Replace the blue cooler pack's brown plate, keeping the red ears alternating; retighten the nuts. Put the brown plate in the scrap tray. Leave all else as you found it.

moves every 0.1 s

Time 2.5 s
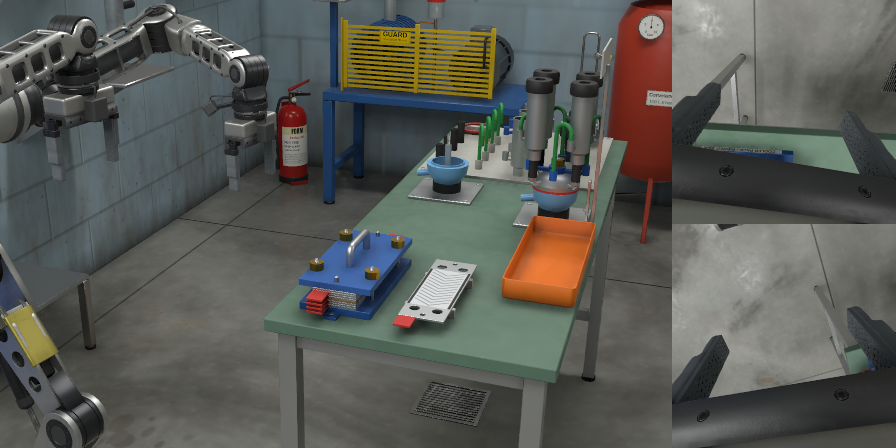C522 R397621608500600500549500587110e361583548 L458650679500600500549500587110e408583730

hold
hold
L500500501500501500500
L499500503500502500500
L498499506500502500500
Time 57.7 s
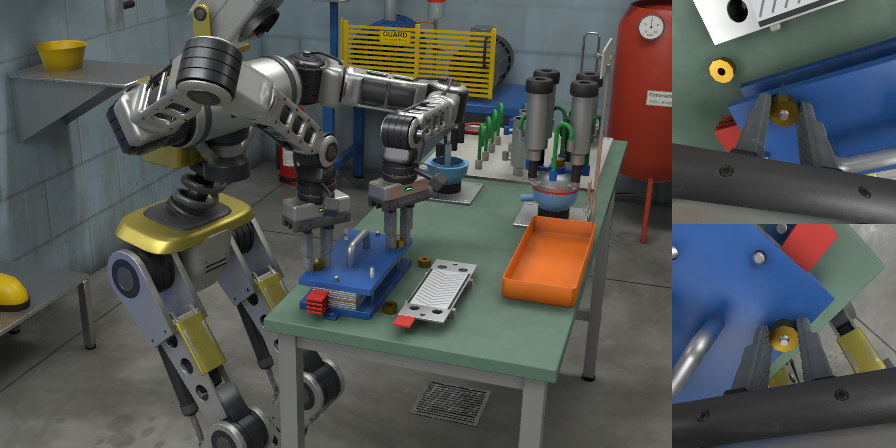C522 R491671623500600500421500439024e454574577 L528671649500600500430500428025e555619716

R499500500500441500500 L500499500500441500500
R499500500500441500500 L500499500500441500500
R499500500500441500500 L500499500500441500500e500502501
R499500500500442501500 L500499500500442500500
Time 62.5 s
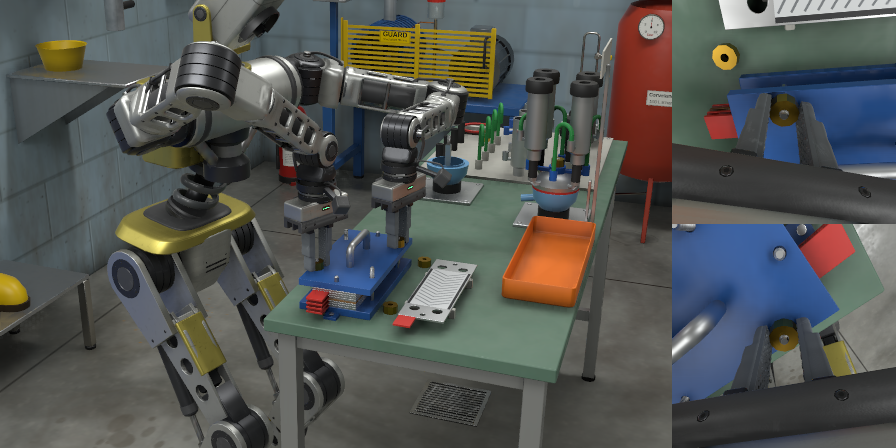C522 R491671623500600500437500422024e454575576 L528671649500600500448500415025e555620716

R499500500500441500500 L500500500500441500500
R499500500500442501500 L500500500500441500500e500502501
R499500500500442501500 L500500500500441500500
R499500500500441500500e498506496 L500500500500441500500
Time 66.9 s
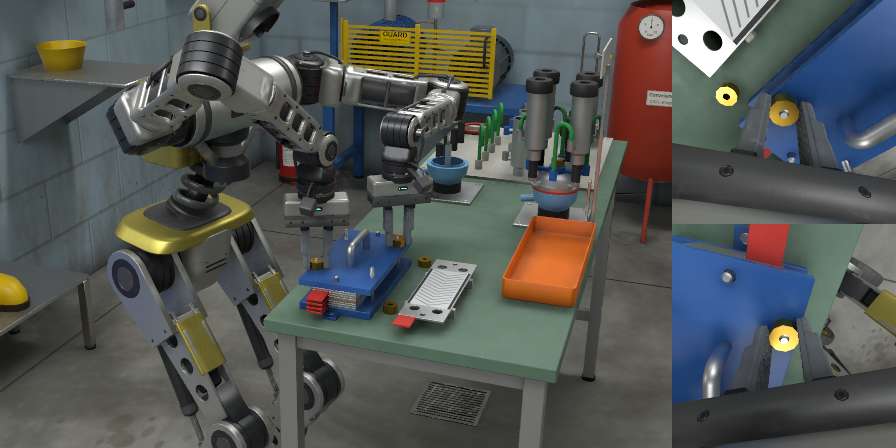C522 R491671623500600500402500479024e454572578 L528671649500600500406500466025e555618716

R500500500500441500500 L500500500500441500500
R500500500500441500500e499508495 L500500500500441500500
R499500500500442500500 L500500500500442500500
R499500500500442500500 L500500500500442500500e500501500
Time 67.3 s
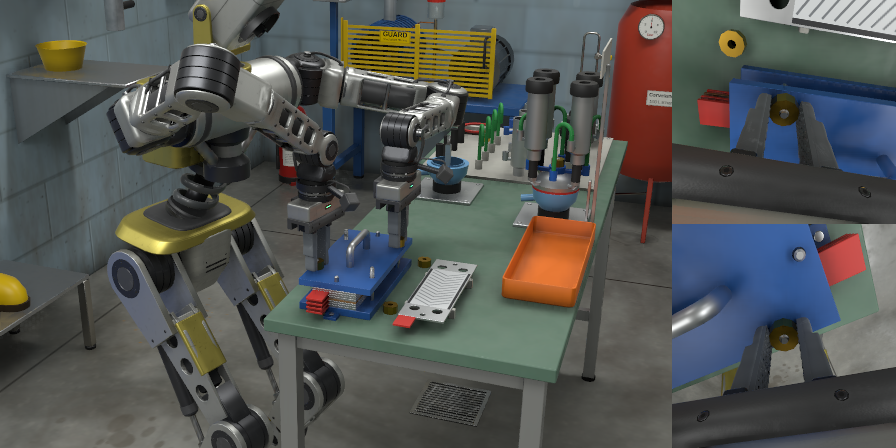C522 R491671623500600500455500411024e453576575 L528671649500600500468500405025e555620716

R499500500500441500500 L500500500500441500500
R499500500500441500500e499507496 L500500500500441500500
R499500500500441501500 L500500500500441500500
R499500499500441501500 L500500500500441500500
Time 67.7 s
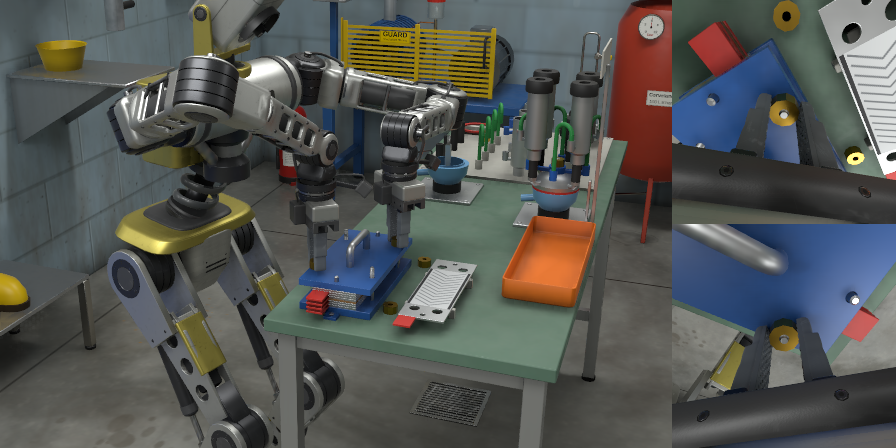C522 R491671623500600500543500410024e453580573 L528671649500600500555500416025e555622716

R499500499501441500500e498506497 L500500500500441500500
R499500499501442500500 L500500500500442500500
R499500499500442501500 L500500500500442500500
R499500499500441501500 L500500500500441500500
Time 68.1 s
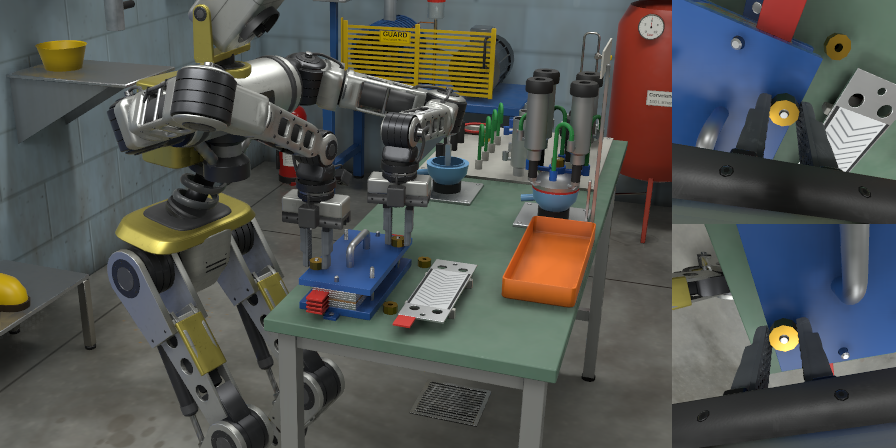C522 R491671623500600500597500477024e452582572 L528671649500600500600500490025e554624716

R499500499500441500500e499504498 L500500500500441500500e499503500
R500500499500442500500 L500500500500441500500
R500500499500442501500 L500500500500441500500
R500500499500441500500e499504498 L500500500500442500500
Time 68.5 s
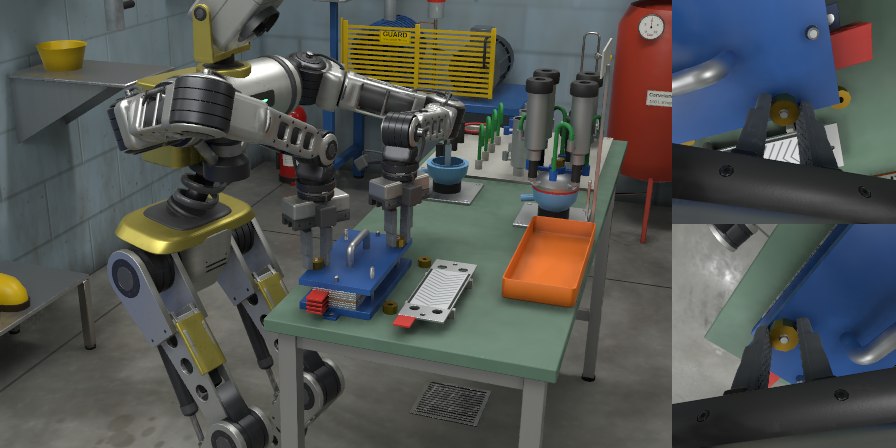C522 R490671623500600500579500561024e452585570 L528671649500600500569500572025e553627716

R500500499500445500500 L500500500500446500500
R500500499500466500500 L500500500500466500500
L500500500500488500500
hold
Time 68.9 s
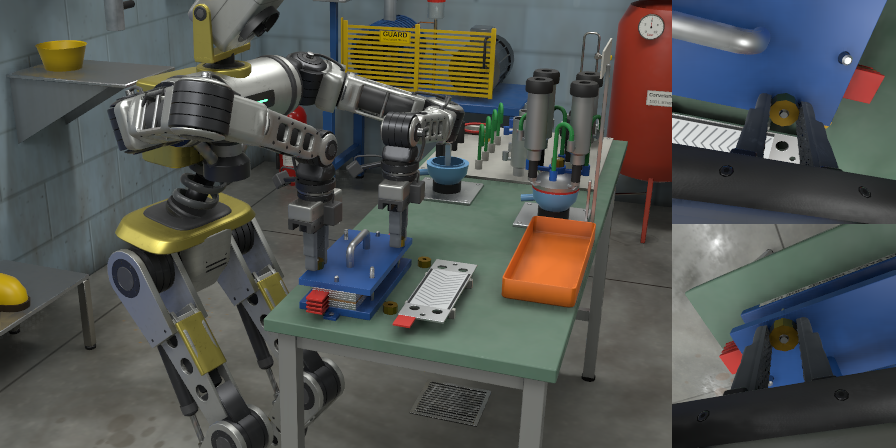C522 R490671623500600500547500588024e452586570 L528671649500600500535500594025e553629716

R500500499500500500500
hold
hold
R500500500500500500500
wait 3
R500500499500526500510 L500500500500525500510
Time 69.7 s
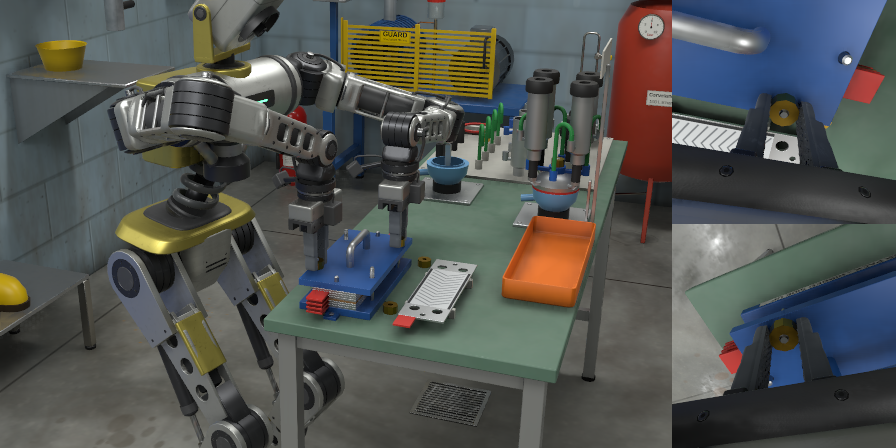C522 R490671623500600500551500586030e452586570 L528671649500600500540500592025e553629716

R500500499500551500508 L500500500500550500508
R500500500500558500500e501495503 L500500500500558500500
R500500500500558500500 L500500500500558500500
R500500500500559500500 L500500500500558500500
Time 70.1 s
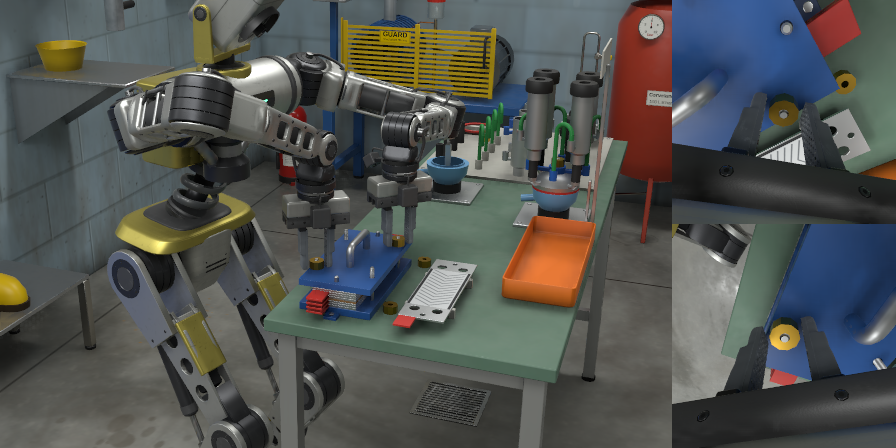C522 R490671623500600500599500515032e452585570 L528671649500600500596500528033e553626716

R500500500500559500500e502493504 L500500500500559500500
R500500500500559500500 L500500500500559500500
R500500500499559500500 L500500500500559500500
R500500500500558500500 L500500500500559500500e502491500
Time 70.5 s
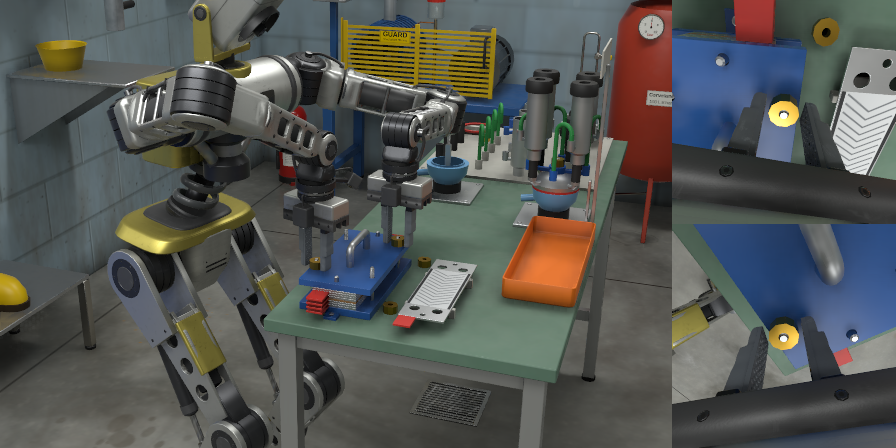C522 R490671623500600500573500432032e452582572 L528671649500600500582500442033e554624716

R500500500500558500500 L500500500500558500500
R500500500500559500500e502493505 L500500500500558500500
R500500500500559500500 L500500500500559500500
R500500500500558500500 L500500500500559500500
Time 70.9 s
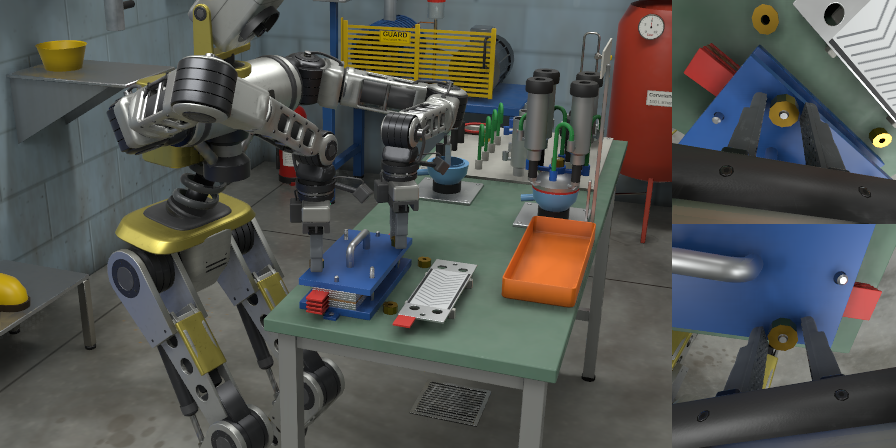C522 R490671623500600500492500400032e453580573 L528671649500600501506501400033e555621716

R500500500500558500500e502493505 L500500500499559500500
R500500500499559500500 L500500500499558500500
R500500500499559500500 L500500500500558500500
R500500500500559500500e502491506 L500500500500559500500
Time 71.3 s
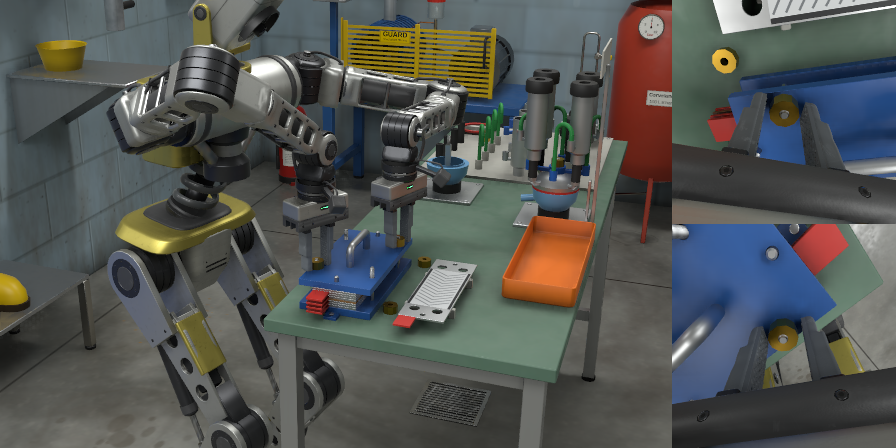C522 R490671623500600500417500444032e453577575 L528671649500600500426500433033e555619716

R500500500500559500500 L500500500500559500500
R500500500500558500500 L500500500500559500500
R500500500500554500500 L500500500500554500500
R500499500500534500500e501493506 L500500500500533500500
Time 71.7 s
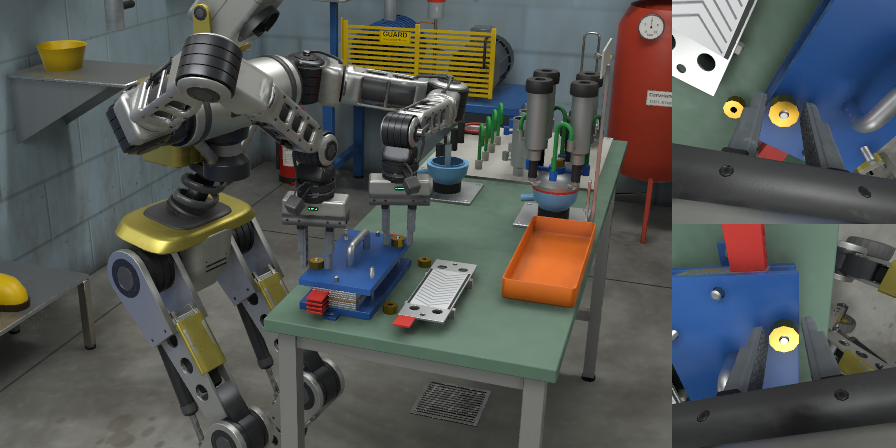C522 R490671623500600500403500523032e454573578 L528671649500600500400500509033e555618716

R500500500500508500467 L500500500500508500467e501497501
R500500500500477500500 L500500500500477500500
R500500500500452500500 L500499500500452500500
R500500500500443500500 L500499500500443500500
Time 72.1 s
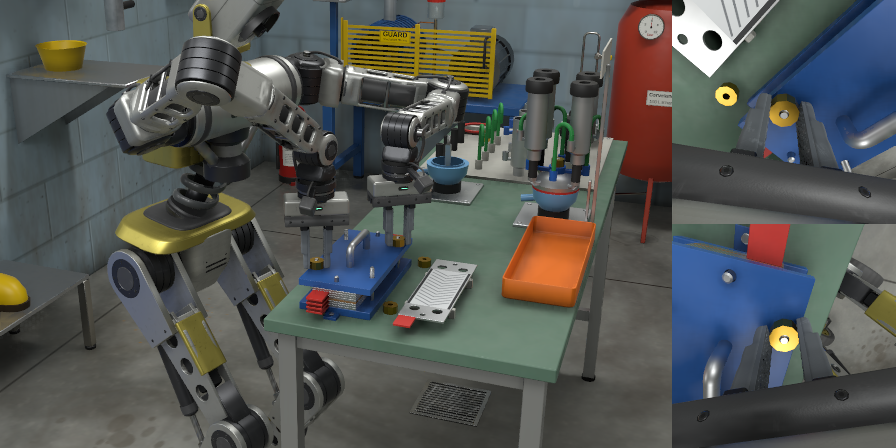C522 R491671623500600500402500479025e454574577 L528671649500600500406500465025e555618716

R500500500500442500500e499508494 L500499500500442500500
R500500500500441500500 L500499500500441500500
R499500500500441501500 L500499500500441500500
R499500500500441501500 L500499500500441500500e500501500
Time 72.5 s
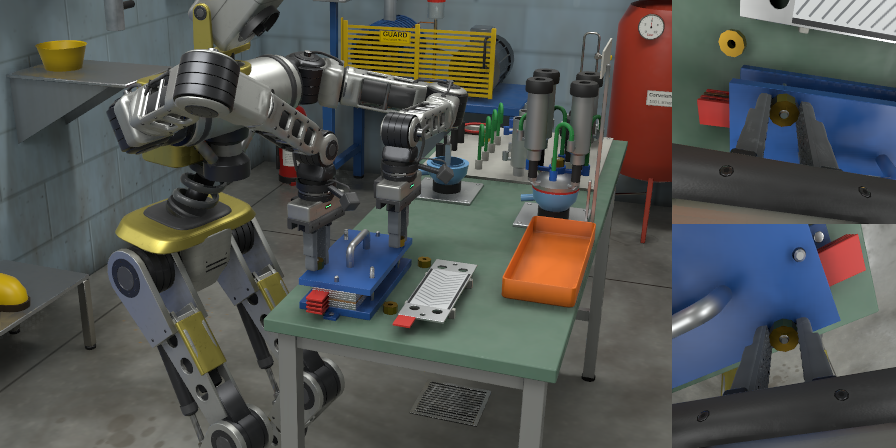C522 R491671623500600500456500410025e453578574 L528671649500600500469500405025e555620716

R499500500500441500500e498506496 L500499500500441500500
R499500500500441501500 L500499500500442500500
R499500500500442501500 L500499500500442500500
R499500499501442500500e498505497 L500499500500441500500
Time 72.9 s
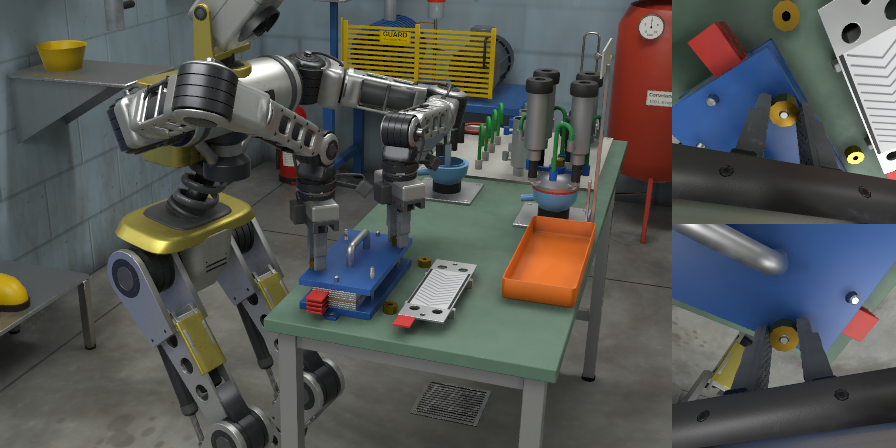C522 R491671623500600500542500409025e453581572 L528671649500600500554500416025e554622716

R499500499500441500500 L500499500500441500500
R499500499500441500500 L500499500500441500500
R499500499500441501500 L500499500500441500500
R499500499500441501500e499504498 L500499500500442500500
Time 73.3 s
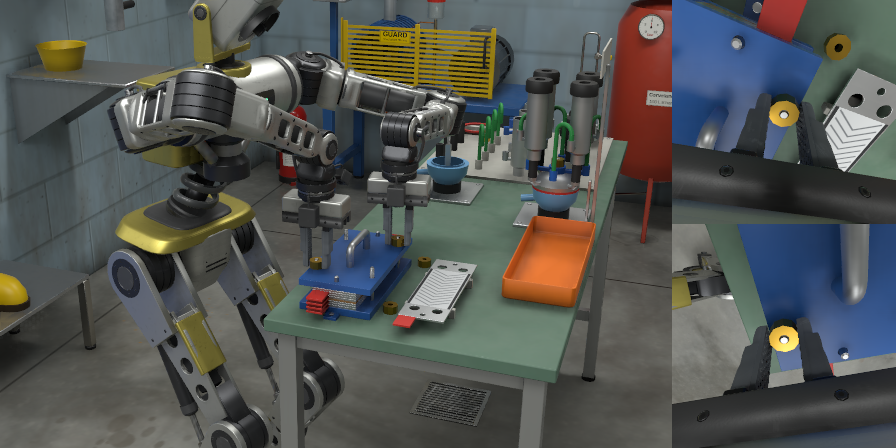C522 R491670623500600500597500477025e452584571 L528671649500600500600500490025e554625716

R499500499500442500500 L500499500500442500500e500503501
R500500499500442500500 L500499500500441500500
R500500499500441501500 L500499500500441500500
R500500499500441500500e499503498 L500499500500441500500
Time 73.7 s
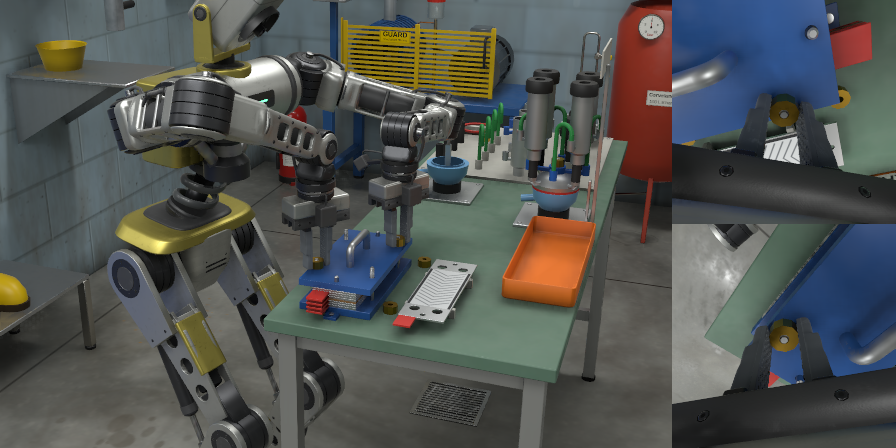C522 R490670623500600500579500562025e452586570 L528671649500600500570500572025e553627716

R500500499500446500500 L500499500500445500500
R500500499500467500500 L500499500500466500500
R500500499500488500500
hold
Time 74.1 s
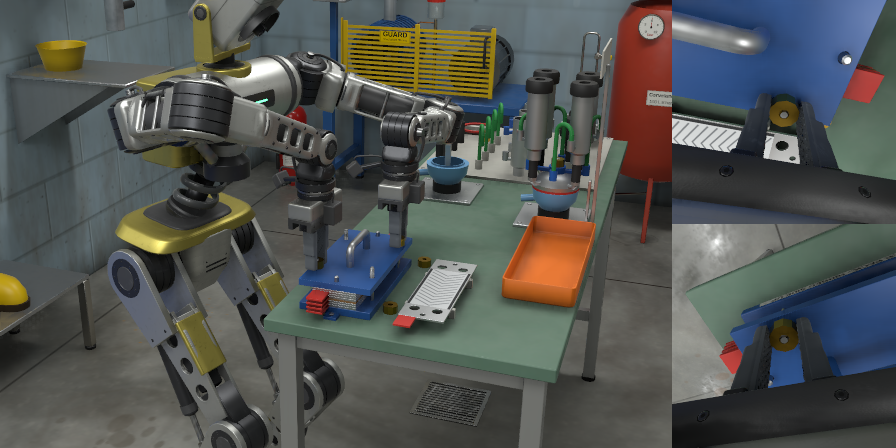C522 R490670623500600500547500588025e451587569 L528670649500600500535500594025e553629715

L500500500500500500500
R501500499500505500510 L500500500500504500510
R501500499500526500508 L500499500500525500508
R500500499500548500500e501495503 L500500500500547500500
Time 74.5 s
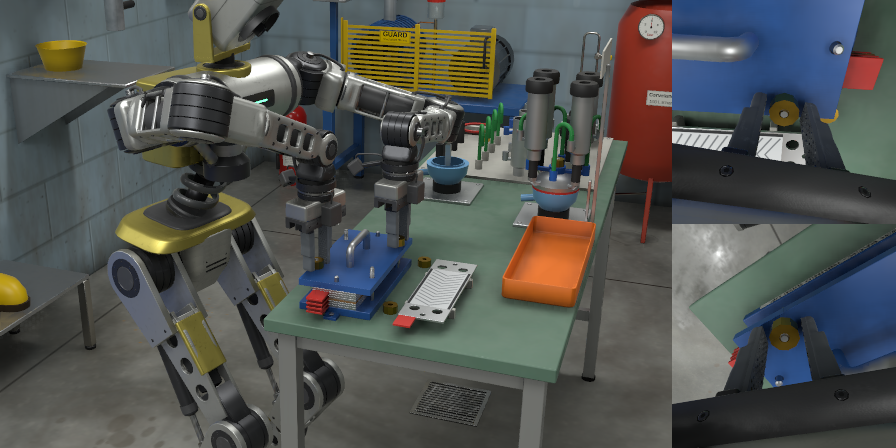C522 R491671623500600500569500573033e451587569 L528670649500600500558500581033e553628715

R500500500500557500500 L500500500500556500500
R500500501500558500500 L500500500500558500500
R500500500500559500500e502494503 L500500500500559500500e503491500
R500500500500559500500 L500500500500559500500
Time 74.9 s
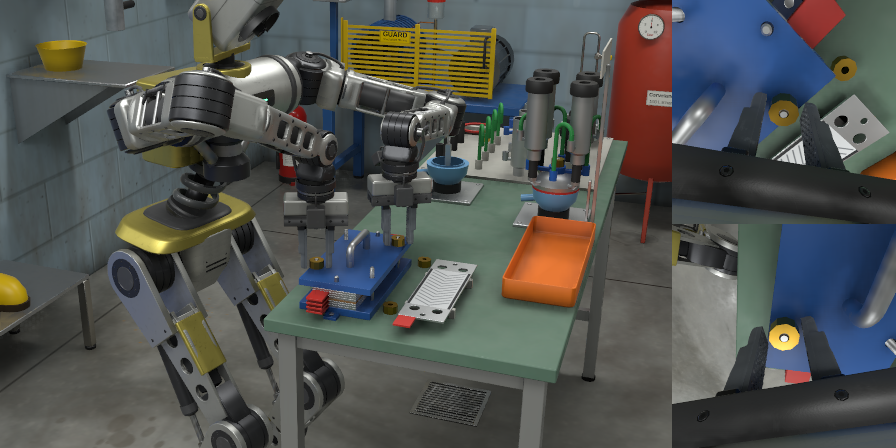C522 R490670623500600500600500492033e452584571 L528670649500600500600500506033e554625716

R500499500500558500500 L500500500500559500500
R500500500500558500500e501494504 L500500500500559500500
R500500500500559500500 L500500500500558500500
R500500500500559500500 L499500500500558500500
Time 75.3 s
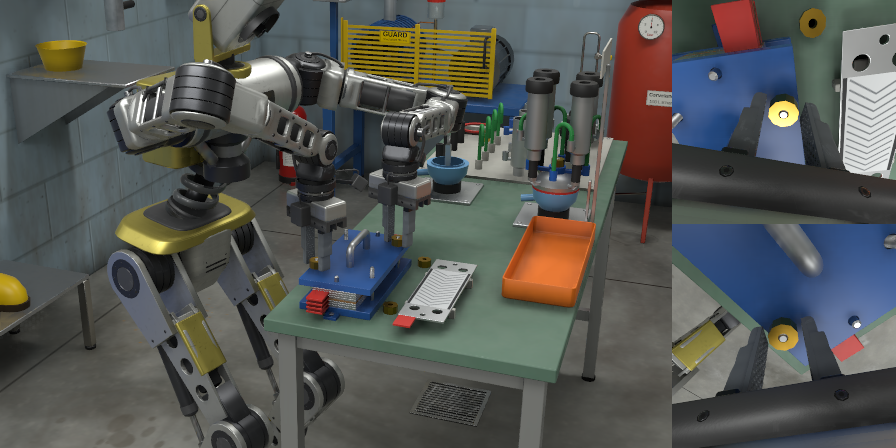C522 R491670623500600500556500417033e452582572 L528670649500600500567500426033e554623716

R500500500500559500500e502493504 L500500500500559500500
R500500500499559501500 L500500500500559500500
R500500500499558500500 L500500500500558500500
R500500500500558500500 L500500500500559500500e502492501
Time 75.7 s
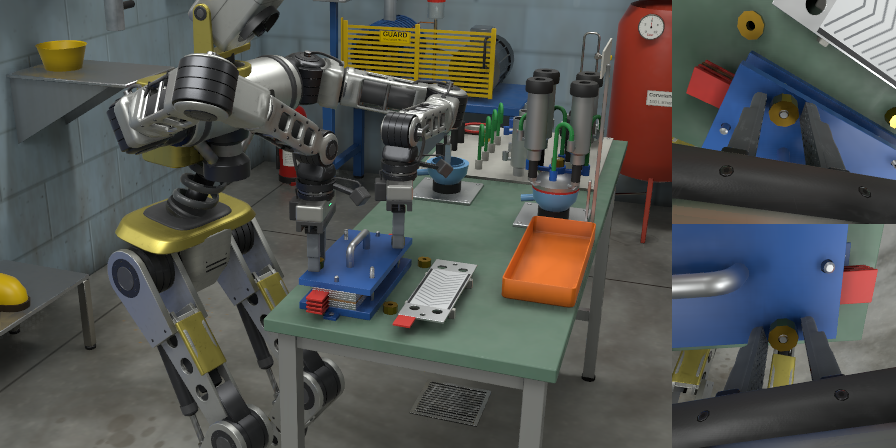C522 R490670623500600500470500405033e453579573 L528671649500600500484500401033e555621716

R500500500500559500500e501491505 L500500500500559500500
R500500500500559500500 L500500500500558500500
R500500500500558500500 L500500500500558500500
R500500500500558500500 L500499500500559500500
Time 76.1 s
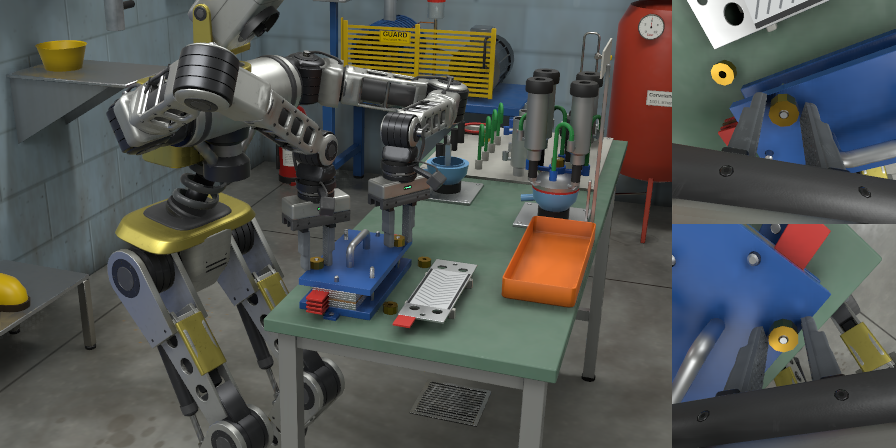C522 R490671623500600500407500464033e453576575 L528670649500600500413500451033e555618716

R500499500499559500500e503488509 L500500500499559500500
R500500500499555500500 L500500500499555500500
R500500500500534500500 L500500500500534500500
R500500500501507500467 L500500500500507500467
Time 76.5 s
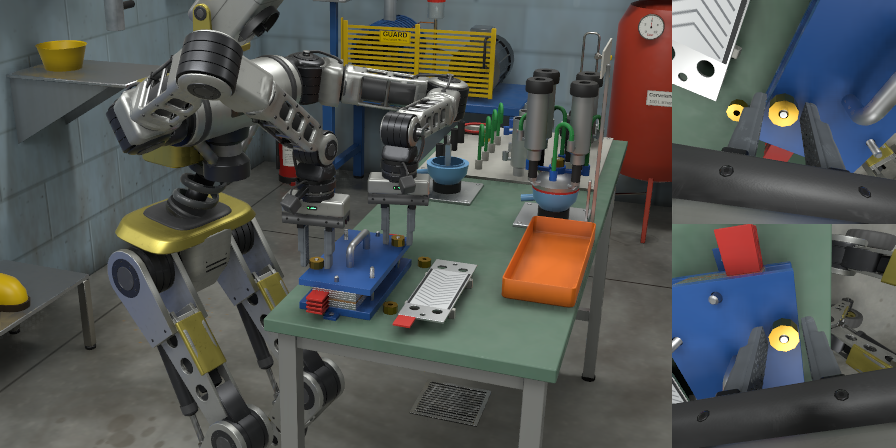C522 R490670623500600500403500525033e454572578 L528670649500600500401500512033e555617716

R500500500500477500500 L500500500500476500500
R500500500500453500500 L500500500500453500500
R500500500500443500500 L500500500500443500500e500501500
R500500500500441500500e499507495 L500500500500441500500
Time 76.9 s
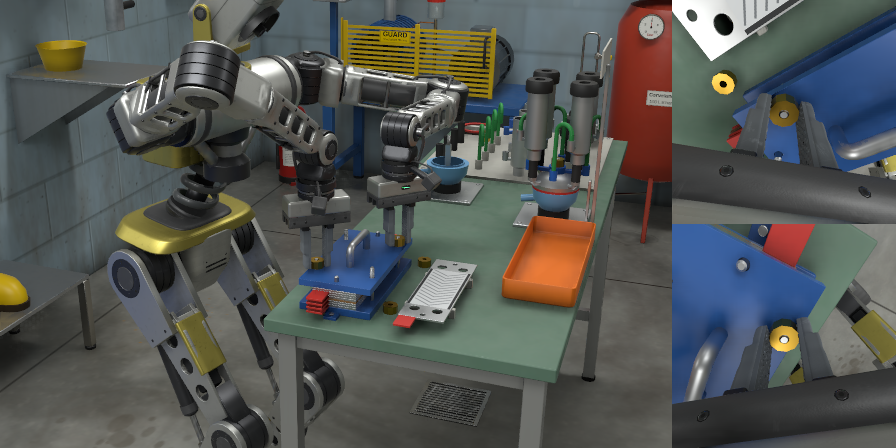C522 R491670623500600500409500458025e453575576 L528670649500600500416500445024e555618716

R500500500500441500500 L500500500500441500500
R499500500500441500500 L500500500500442500500
R499500500500441500500 L500500500500442500500
R499500500500442501500e498506495 L500500500500441500500
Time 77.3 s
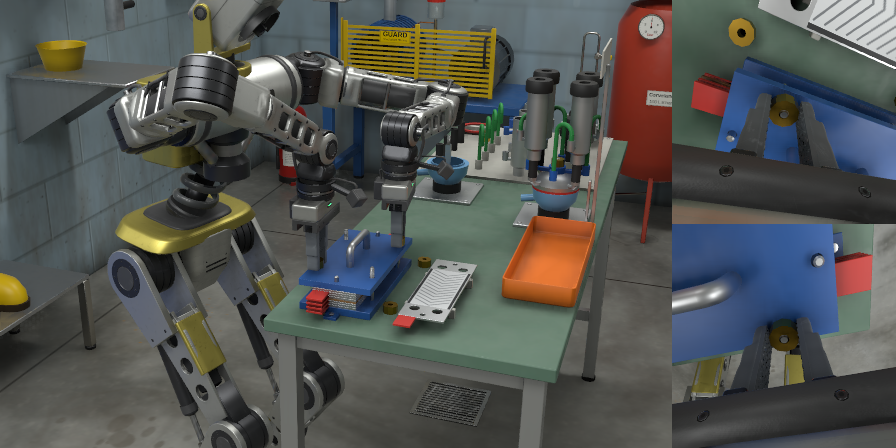C522 R491670623500600500477500403025e453579573 L528670649500600500490500400024e555620716

R499500500500442501500 L500500500500441500500
R499500500500441500500e498506496 L500500500500441500500
R499500499500441500500 L500500500500441500500
R499500499500441501500e499504497 L500500500500441500500e500503500
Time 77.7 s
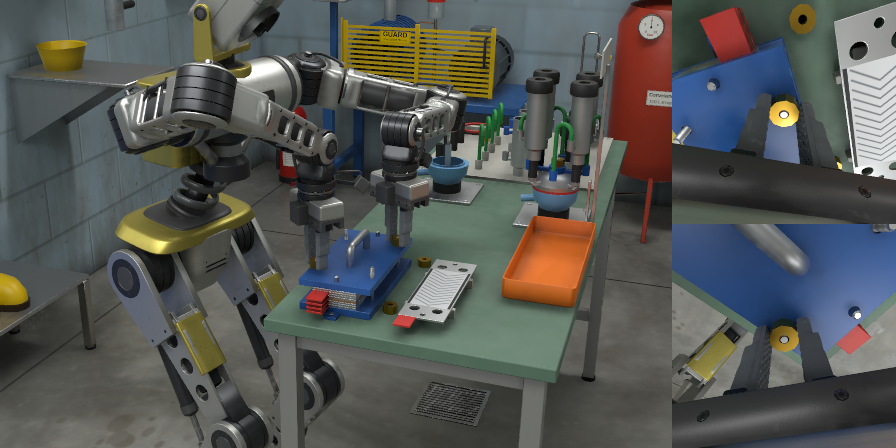C522 R491670623500600500562500421025e452582572 L528670649500600500572500431024e554623716

R499500499500441501500 L500500500500442500500
R499500499500442501500 L500500500500442500500
R499500499500442501500e499504498 L500500500500441500500
R499500499500441501500 L500500500500441500500
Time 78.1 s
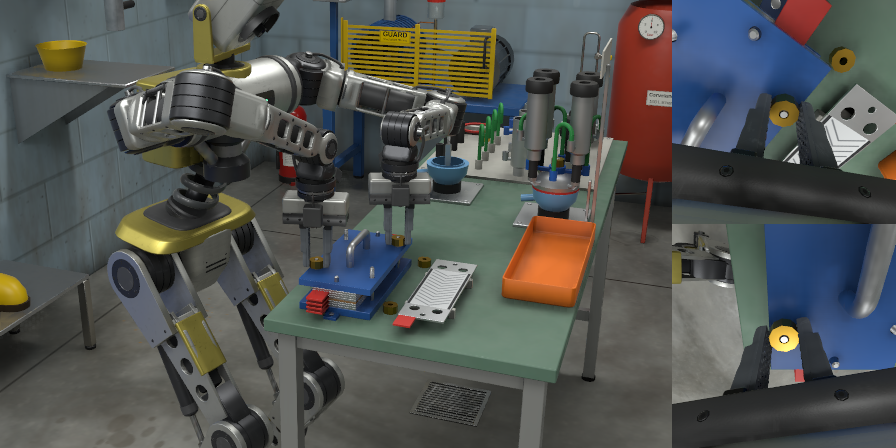C522 R491670623500600500600500499025e452584571 L528670649500600500599500513024e554625716

R500500499500441501500 L500500500500441500500
R500500499500442501500e499503498 L500500500500441500500e498503500
R500500499500442501500 L500500500500442500500
R500500499500445500500 L500500500500446500500
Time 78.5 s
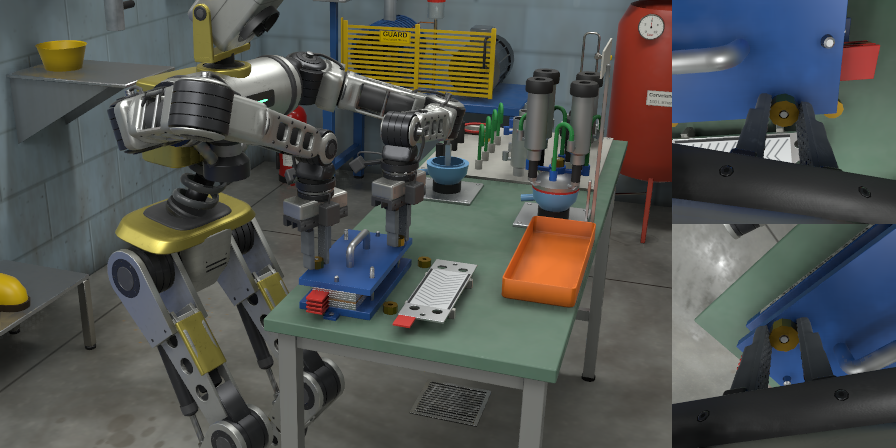C522 R490670623500600500564500577025e452586570 L528670649500600500553500585024e553627716

R500500499500466500500 L500500500500466500500
L500500500500488500500
R500500499500498500500
hold
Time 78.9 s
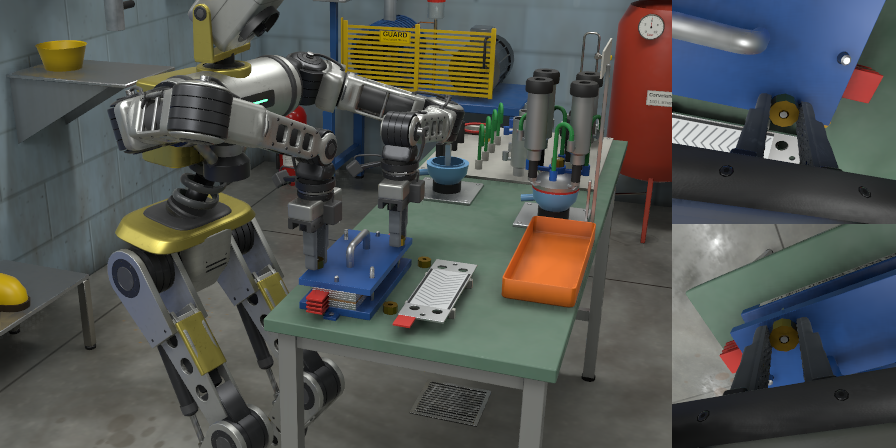C522 R490670623500600500547500588025e451587569 L528670649500600500535500594024e553628715

hold
R500500499500523501510e501496502 L500500500500523500510
R500500499500546501508 L500500500500545500508
R500500499499554500500 L500500500500553500500
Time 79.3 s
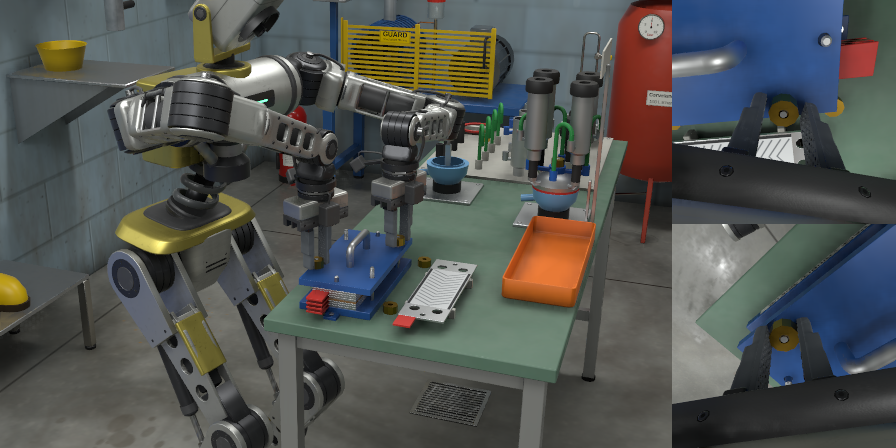C522 R490670623500600501580500561025e451586570 L528670649500600500571500570032e553627716

R500500499499555500500e501495502 L500500500500554500500
R500500499500555500500 L500500500500553500500
R500500500500554500500e501493503 L500500500500551500500
R500500500500553500500 L500500499500544500500
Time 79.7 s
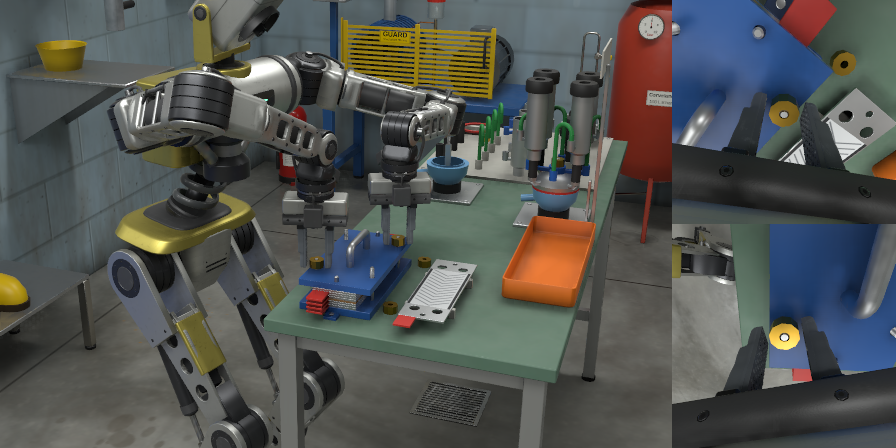C522 R490670623500600500598500482033e452584570 L528670649500600500600500499032e554625716

R501500500500550500500 L500500500500533500500
R500500500500531500500 L500500500500518500500
R500500500500507500467 L500500500500504500467
R500499501500478500500 L500499500500488500500
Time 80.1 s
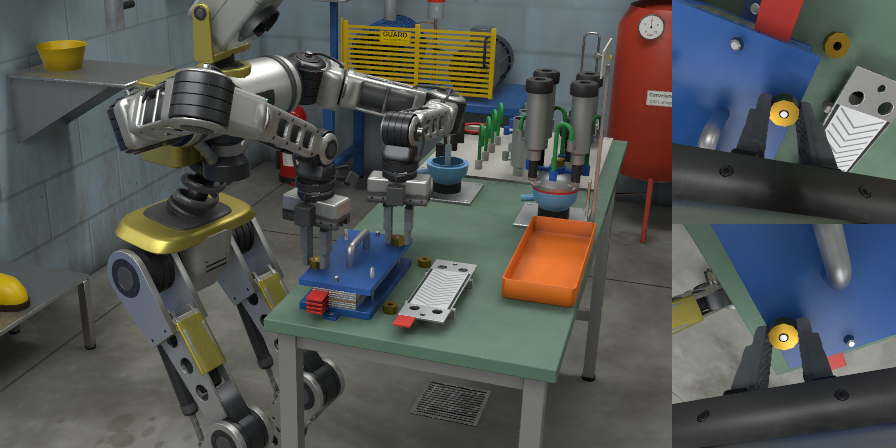C522 R490670623500600500588500453024e452583571 L528670649500600500598500479024e554624716

R500499500500457500500e500501500 L500499500500473500500e500499500
R500499500500448500500 L500499500500460500500
R500498500500446500500 L500499500500451500500
R500498500500446500500e499502499 L500499500500448500500
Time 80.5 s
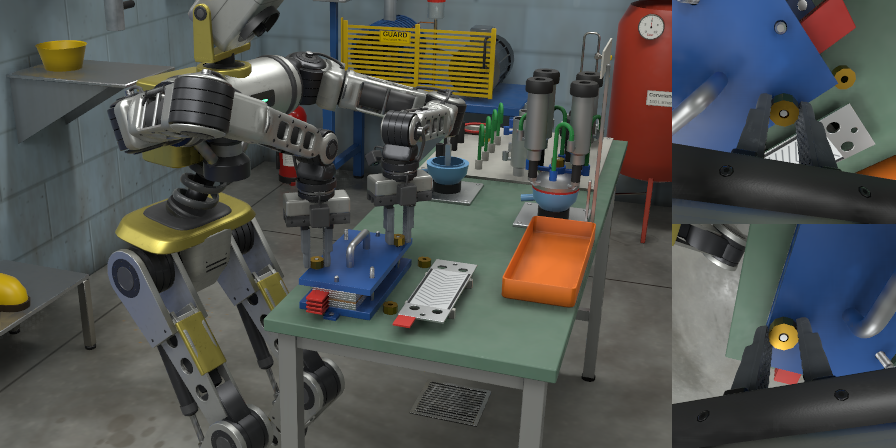C522 R491670623500600500596500529024e452585570 L528670649500600500591500542024e554625716

R500498500500447500500 L500499500500447500500
R499497500500447500500 L500499500500447500500
R499497500500450500500 L500499500500450500500
R499497500500469501500 L499499500500469500500e500500500
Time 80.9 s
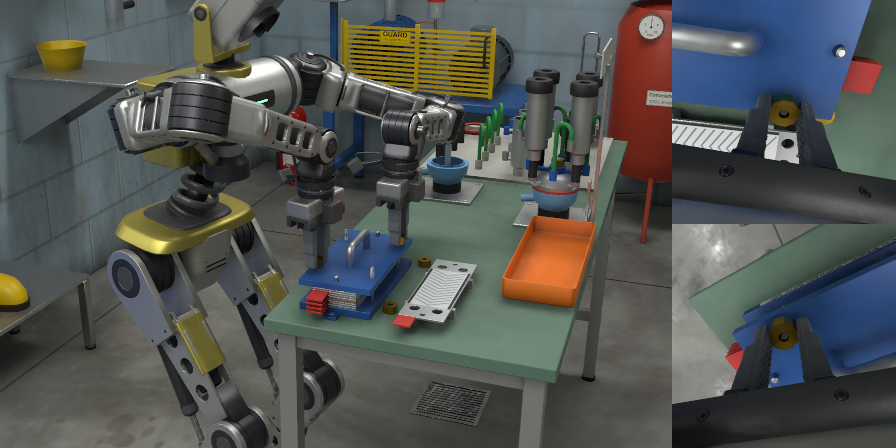C522 R491669623500600500551500586024e451587569 L528669649500600500538500592024e553628715

R499499500500490501500
L500500500500498500500
R499500500500500500500
hold
L500499500
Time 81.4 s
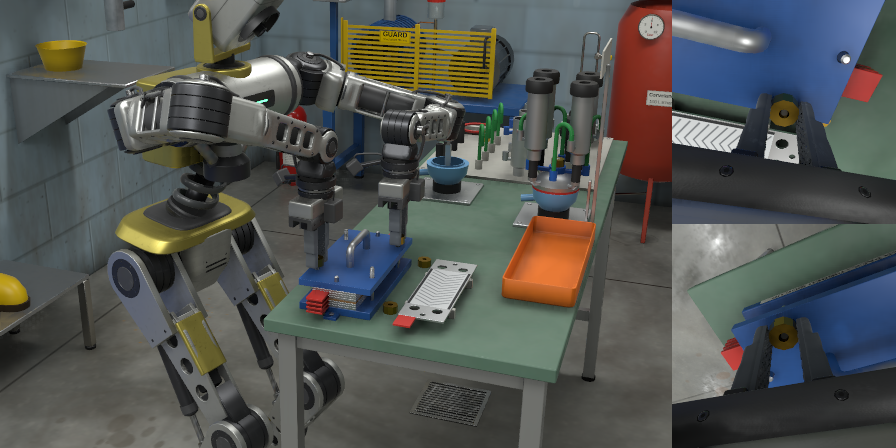C522 R491669623500600500547500588024e451587569 L528669649500600500534500594024e553627715

R499497500 L500497500
R499493500 L500493500
R499488500 L500488500e503488499
R500484499500504500500 L500484500500504500500e504481498
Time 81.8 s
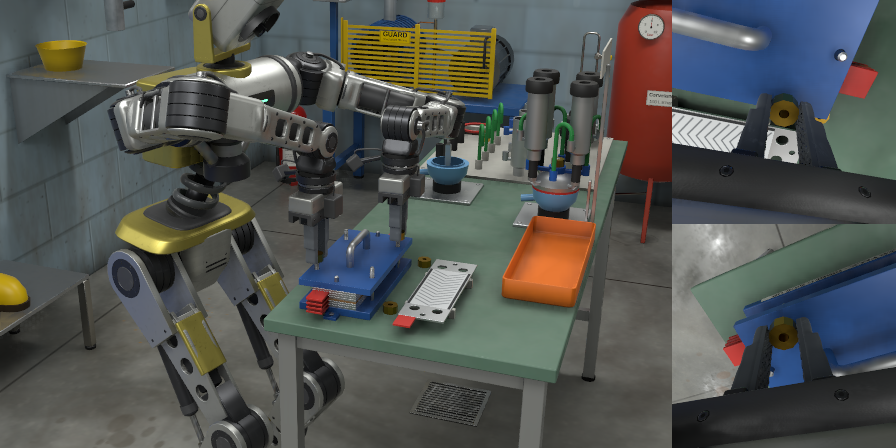C522 R490666623500600500547500588024e450585569 L528667649500600500534500594024e554625715

R505483495500523500500e494487502 L500484500500521500500e503483499
R511485490500543500500e495487503 L501488500500539500500
R517492484500553500500e497492502 L504492499500548500500
R521498479500555500500e500496502 L507495498500551500500
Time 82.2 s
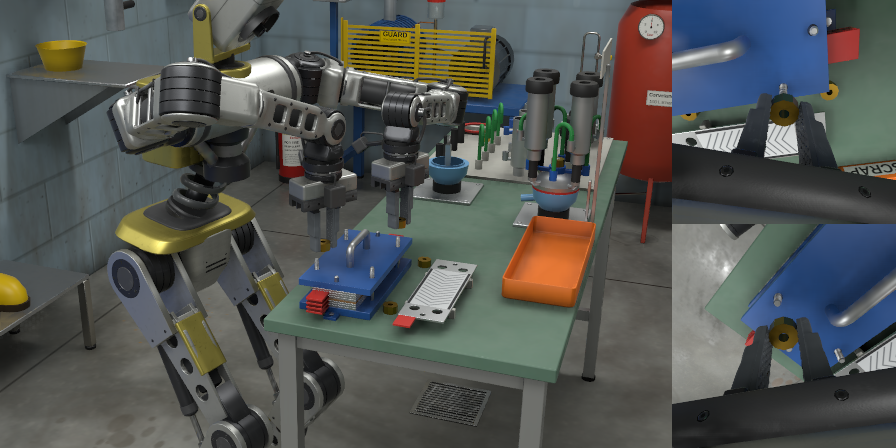C522 R495661619500600500587500550024e448581570 L529661649500600500576500566024e555619715

R523500477500556500500e502498502 L510498497500552500500
R524500477499556500500e504497503 L511500496500551500500
R524500477499556500500e506497505 L512500496500551500500
R523500477499556500500e506497505 L511500496500552499500
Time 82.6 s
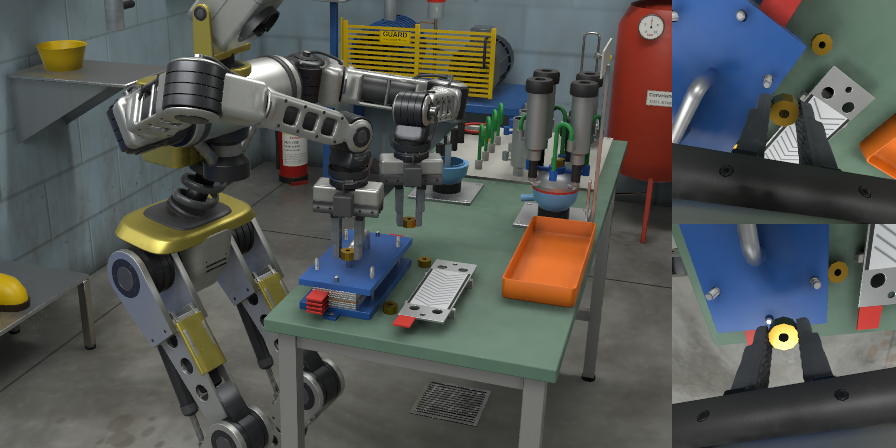C522 R506661608499600500594501466024e450579571 L533661647499600500600501493024e555618715

R523499477499556499500e507497505 L510502497500552499500
R523500478499556499500e509498506 L507503498500552500500
R520504480500556500500e510499507 L504506499500552500500
R516508484500556500500 L502509500500552500500
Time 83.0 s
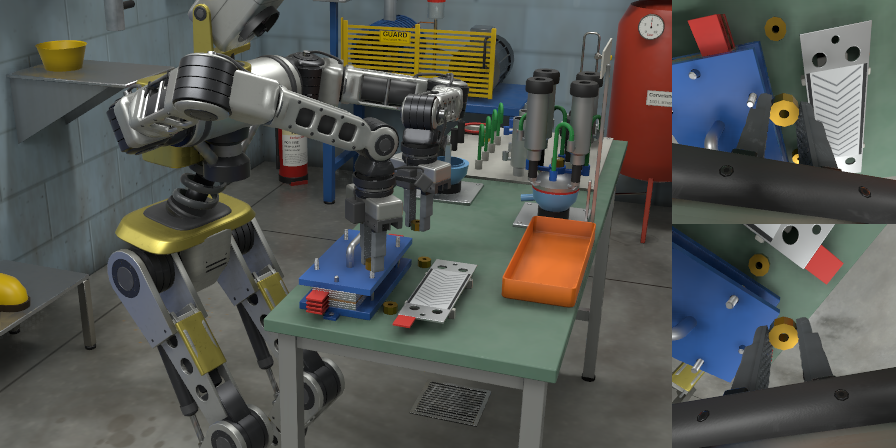C522 R515661599499600500535501406024e454579574 L537662646500600500564500424024e555617715

R509515490499556500500 L501510500500552500500
R503523497499552500500e508511500 L500510500500551500500
R501533499499532500500 L500510500500551500500
R500540500e508525496 L500512500500548500500
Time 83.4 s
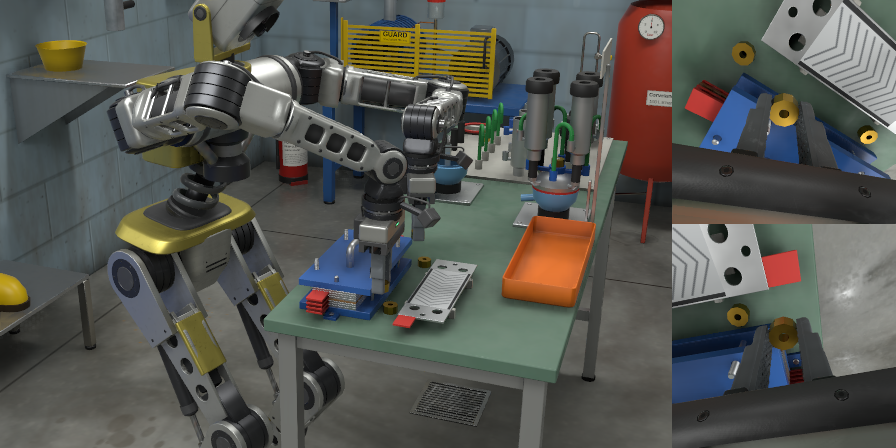C522 R518671596499600500466500406024e458583575 L537667646500600500491500400024e555619716

R500537501500501499500e505528494 L500524500500530500500
R500528500e504522496 L500536500
R500519500 L499536500
R500512500500500500500 L500529500499500500500
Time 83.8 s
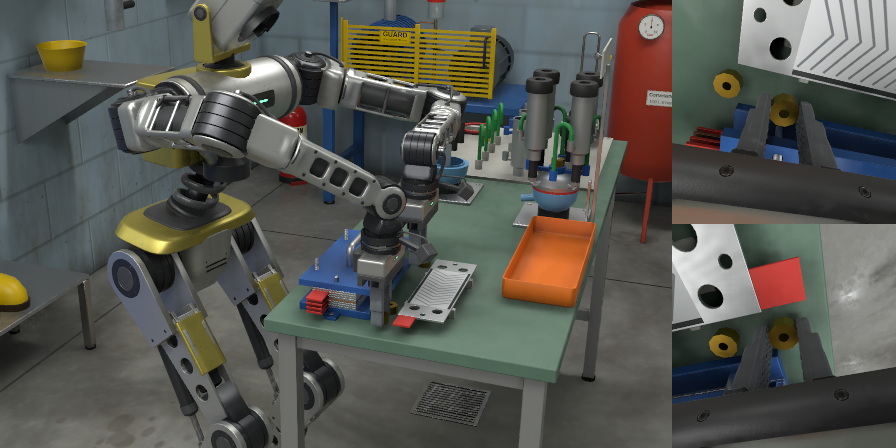C522 R518685596500600500465500406024e460593574 L537680646500600501465500406024e554624716

R500505500 L500519500
R500501500 L500512501
L500506500
hold
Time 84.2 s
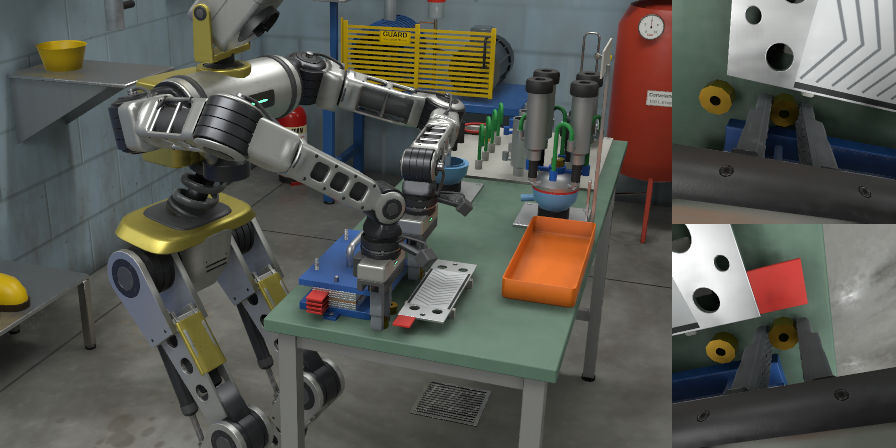C522 R518686596500600500465500406024e461594574 L537686646500600500465500406024e553627717

hold
L500500500
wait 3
R500501500500500500512 L500500500500500500512
hold
hold
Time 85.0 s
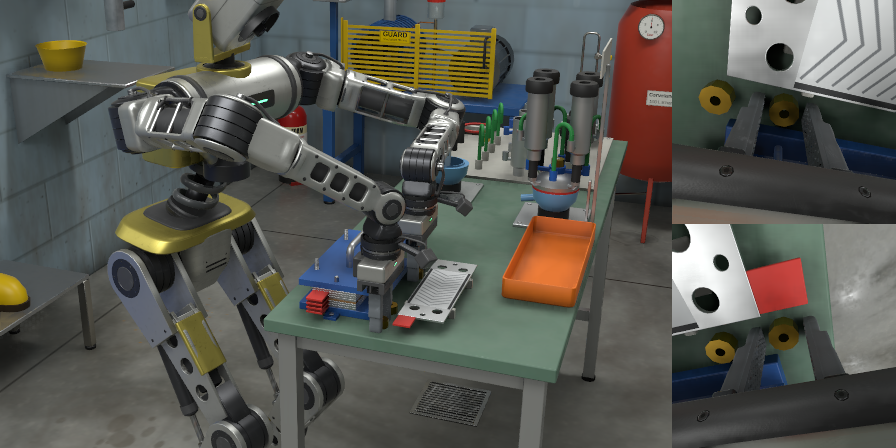C522 R518686596500600500465500406036e461594574 L537686646500600500465500406036e553627717

hold
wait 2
R500494500 L500493500
R500487500 L500485500
R500478500 L500475500
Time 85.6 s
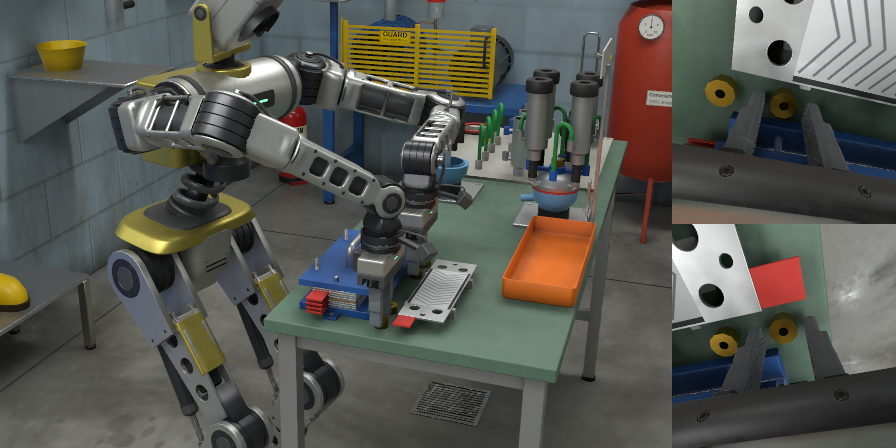C522 R518682596500600500465500406036e460592574 L537682646500600500465500406036e554626717

R500472500 L500467500
R500469500 L500463500
R498467499500499500540 L500463500501496500504
R491465496500493500540 L497462498501478500500
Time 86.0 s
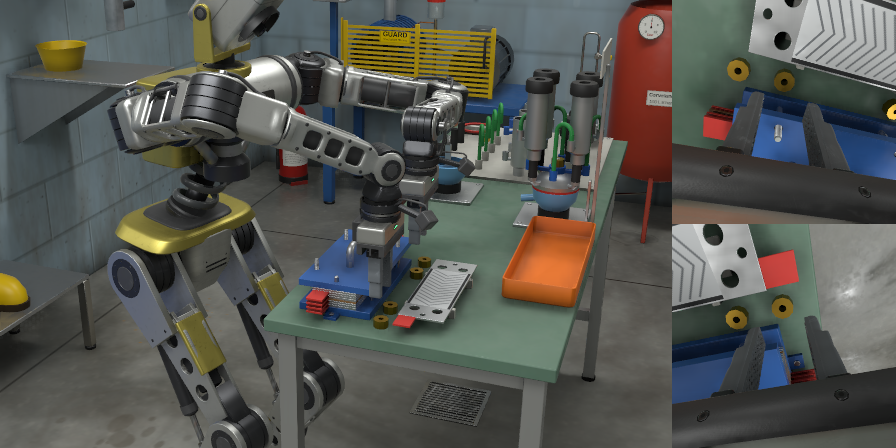C522 R518670596500600500466500406038e456585573 L537667647500600500468500405037e555619716

R482467492500487501540 L490463496500459500500
R470477485500485501527 L476476491500450500500e499490481
R461488481500485500500 L464491487500449500500e496495472
R459494480501487500500 L457499484500449500500e494500468
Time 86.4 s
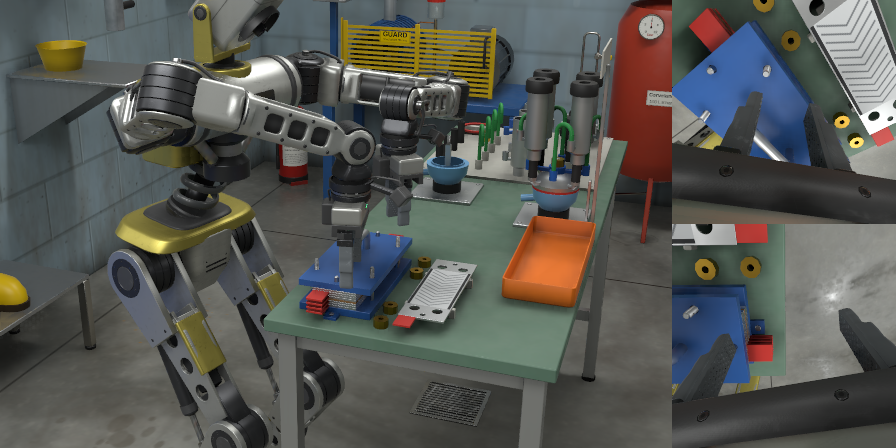C522 R503659589500600500489500401096e442580567 L525656642500600500544500410040e555615708

R463496482501488500500 L456501484500449500500e492500466
R472497486500491501500 L462505486500450501500e492494471
R482497492500494501500 L471510489500454501500e494495480
R492499496 L484517495500469500500
